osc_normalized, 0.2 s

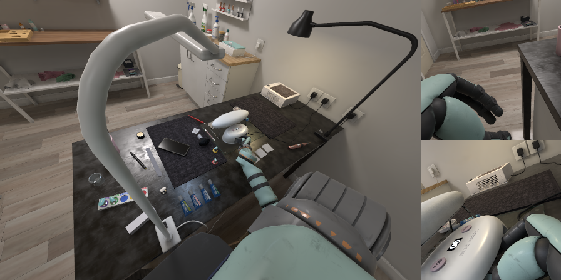R 420 -573 28, 92 -18 -34, -19 -98 0, 0, tips 13 29 105, 14 45 106, 5 37 59. L 418 311 117, 9 -56 -82, -99 -17 0, 17, tips 13 -24 104, 20 -54 105, 6 -54 106. Base. Head -40 41. Camera 143 -55 578, 46 -49 -74, -64 -76 11

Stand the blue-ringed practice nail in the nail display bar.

[-0.143, 0.045, 0.012, -0.004, -0.004, 0.007, 0.99, 0.000, 0.000, 0.000, 0.000, 0.000, 0.000, 0.000, 0.000, 0.000, 0.000, 0.000, 0.000, 0.000, 0.000, 0.000, 0.57, 0.000, 0.000, 0.000, 0.000, 0.000, 0.000, 0.000, 0.000, 0.000, 0.000, 0.000, 0.000, 0.000, 0.000]
